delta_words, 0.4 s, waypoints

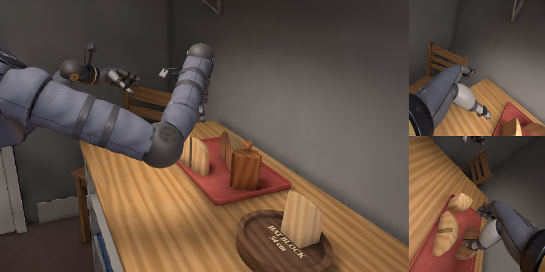R -8 315 1033, 21 97 10, -30 -4 95, 75, tips 15 2 124, 21 92 125, 4 92 125, -12 92 121, -28 94 108. L -253 283 1250, 88 48 5, -2 15 -99, 96, tips 15 12 123, 21 -106 124, 4 -106 125, -13 -107 122, -28 -104 102. Base. Camera 502, 1 35 93, 100 -4 0

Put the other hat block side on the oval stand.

R left 50 down 6 away 82 tipaway 2 ccw 16 tipright 8 close 1t500500500i500500500m500500500r500500500l500500500 L right 0 B500500500
